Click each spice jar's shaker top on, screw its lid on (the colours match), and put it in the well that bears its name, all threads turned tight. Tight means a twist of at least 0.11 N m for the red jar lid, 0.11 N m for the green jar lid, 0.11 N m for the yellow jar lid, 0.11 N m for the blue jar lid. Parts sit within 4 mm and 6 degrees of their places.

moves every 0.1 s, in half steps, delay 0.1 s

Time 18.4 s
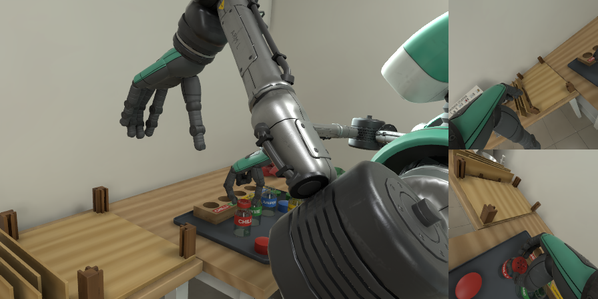C514 R515584468500600500403500523038t515518624i524571626m506572626r490541558l478541553e609547512 L479528384500600500578500438096t515512623i521394624m504394625r487393622l472396602e522530304

R475484505t500498500r500500504l500499504
R466496506l500500503
R469506506i500501500r500500503l500500503
R482512503r500500502
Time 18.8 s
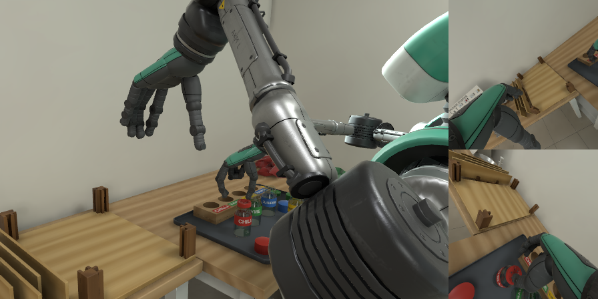C514 R509584469500600500403500523045t515517624i524577626m506577626r490541562l478540557e605546510 L479529384500600500578500438096t515512623i521394624m504394625r487393622l472396602e522530304

R494516501500498500500r500500502
R500520500r500500502l501500501
R502524501500500500500
R502532501
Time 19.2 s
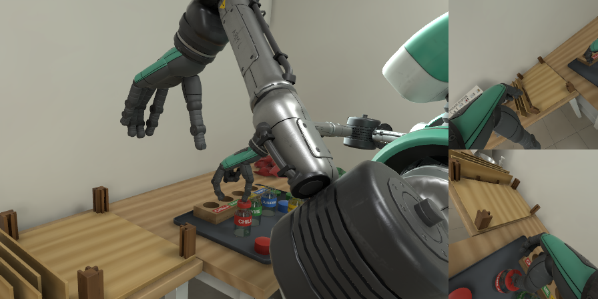C514 R508585469500600500402500522045t515517624i524577626m506577626r490541565l478540558e604547510 L479528383500600501578500438096t515512623i521394624m504394625r487393622l472396602e522530304

R502538501r500499501l500499501
R500538503
hold
hold
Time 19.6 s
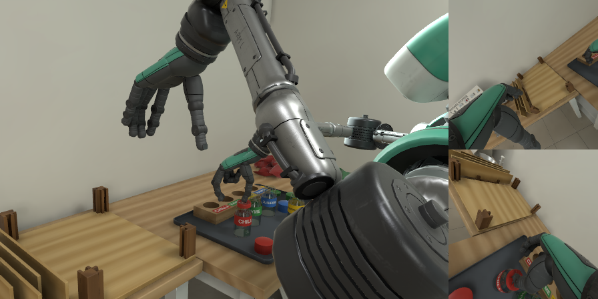C514 R508586469501600499402501522045t514517623i524577626m506577626r490540566l478539559e604547510 L479528383500600501578500438096t515512623i521394624m504394625r487393622l472396602e522530304

Rl501500500
Rt501500502 Lr500502500
Li501500500m501500500r500520501l501508504
Rt502500502 Li502500500m502500500r501551487l503537506
Li502500500r502562457l507561486
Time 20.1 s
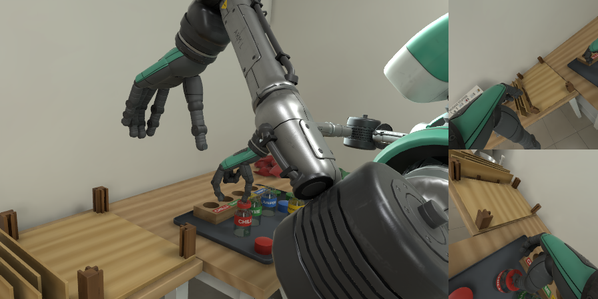C514 R508585469501600499402501522045t514517624i524577626m506577626r490540566l479539559e604547509 L479528383500600501578500438096t515512623i522395624m505394625r487407623l472401605e522530304

Lr502541448l506553460
Lr502515463l505526456
Ll501504474
Lr500500498
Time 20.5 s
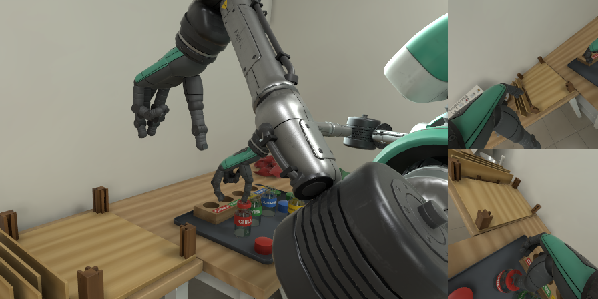C514 R508585469501600499402501522045t514517625i524577626m506577626r490540566l479539559e604547509 L479528383500600501578500438096t515512623i523394624m506394625r490460571l479462567e522530304

Lr500500498l500500498
Rt502500501 L495504503r500500498l500500498
L495510503500496497500r500500498
Rt503499501 L495518503502492494500r500500498l500500498
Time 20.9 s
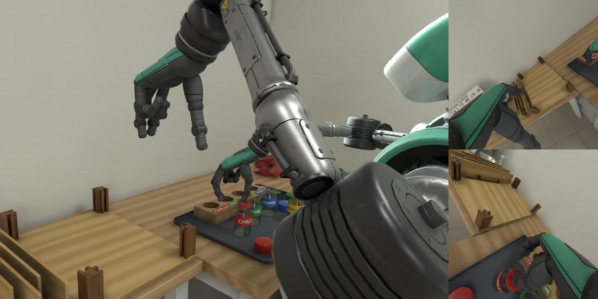C514 R508585469501600499402501522045t514517625i524577626m506577626r490540566l479539559e604547509 L479529383500600501579500438096t515512623i523394624m506394625r490461568l479461562e522531304

L496524505502490491500l500500498
L496532507503488487500r500499499
L498540512503486487500
L502546517504484485500
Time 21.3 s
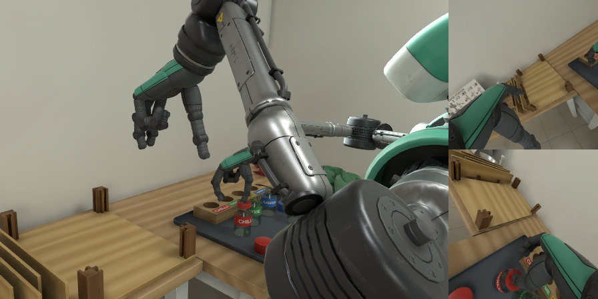C514 R508585469501600499402501522045t515517625i524577626m506577626r490540566l479539559e604547509 L480534384508600503583495445096t515512623i523394624m506394625r490460566l479461560e520536305

Rt503499500e510516503 L507550524503482484500e484534513
L512552533503482484500e477538522
L519552547501484486500e471540528
L524552553499486486500e469532534
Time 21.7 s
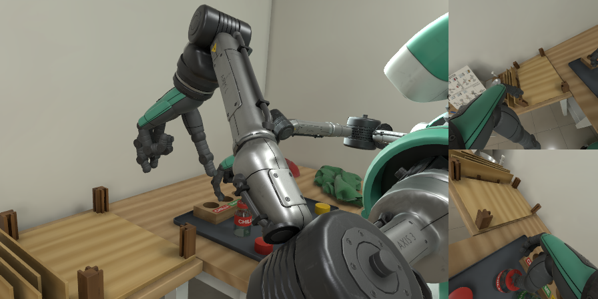C514 R508586469501600499402501522045t515517624i524577626m506577626r490540566l479539559e604547509 L484546391519598508589486457096t515512623i523394624m506394625r490460566l479461560e516544309

L527546559499486489500e467524543
L532542562496486492500e466520544
L537536565495488496500e465510552
L542530563494490501500e467504553
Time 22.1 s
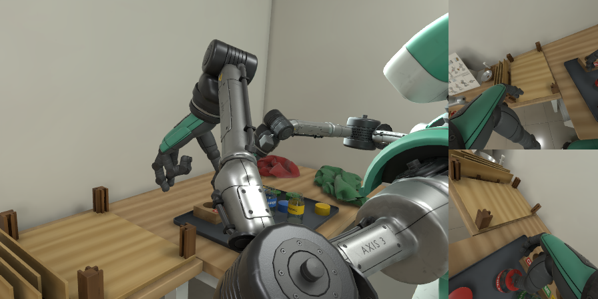C514 R508586469501600499402501522045t515516624i524577626m506577626r490540566l479539559e604547509 L491555403524597508592480467096t515512623i523394624m506394625r490460566l479461560e508548319

Rt503500502 L544526560493492505500e468496554
L542522556494492508500e471488554
L540520549494492511500e475480552
R502538501 L535516542494494513500e479476547
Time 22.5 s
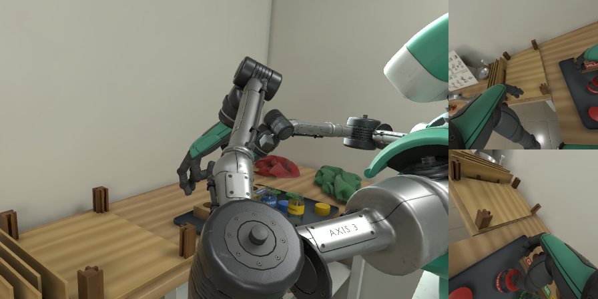C514 R508585469501600499402501522045t515517625i524577626m506577626r490540566l479539559e604547509 L500559414519598505595483473096t515512623i523394624m506394625r490460566l479461560e502546331

L530512533494494513500e483474543
L524510528496494515500e487474538
L519510521496494515500e490474534
L514508517497496513500e493478528
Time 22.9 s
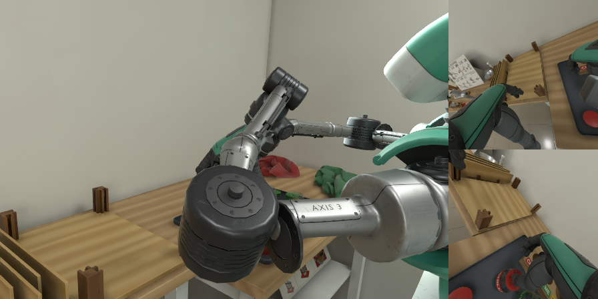C514 R508585469501600499402501522045t515517625i524577626m506577626r490540566l479539559e604547509 L506562420507600502597493478096t515512623i523394624m506394625r490460566l479461560e499540340

L508506512498496509500e496480520
L504504508498498506500e497486513
L501502506499500504500e499492507
hold
